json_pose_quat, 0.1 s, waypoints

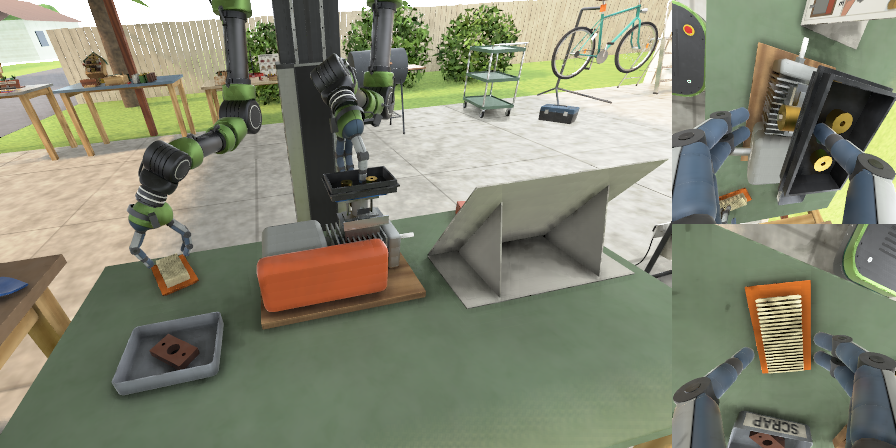R 493 -460 66, 0 1 -100, -44 90 1, 66, tips 0 -42 146, 12 41 147, -12 41 146. L 524 14 229, 25 4 -97, 95 18 26, 70, tips 0 42 145, 12 -46 146, -12 -46 147. Base. Camera 1223 -145 532, -85 13 -52, 18 98 -6
{"right": {"position": [0.493, -0.460, 0.066], "rotation": [0.001, 0.227, -0.974, -0.003], "gripper": 0.066, "thumb": [0.000, -0.042, 0.146], "index": [0.012, 0.041, 0.147], "middle": [-0.012, 0.041, 0.146]}, "left": {"position": [0.524, 0.014, 0.229], "rotation": [0.083, 0.633, 0.763, 0.098], "gripper": 0.070, "thumb": [0.000, 0.042, 0.145], "index": [0.012, -0.046, 0.146], "middle": [-0.012, -0.046, 0.147]}, "base": [0.000, 0.000, 0.000]}

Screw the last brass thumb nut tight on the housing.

{"right": {"position": [0.493, -0.461, 0.066]}, "left": {"position": [0.525, 0.013, 0.239], "rotation": [0.082, 0.629, 0.767, 0.099], "gripper": 0.078, "thumb": [0.000, 0.049, 0.145]}}
